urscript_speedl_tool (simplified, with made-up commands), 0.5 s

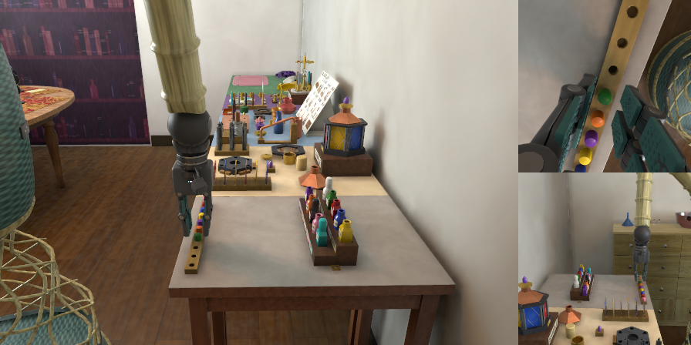R -139 439 737, 0 100 0, -100 0 -2, 29. Camera 494, 0 39 92, 100 0 0

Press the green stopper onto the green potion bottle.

speedl(in_tool([-0.001, -0.001, 0.029, 0.00, 0.00, 0.00]), a=5)
rq_move(189)
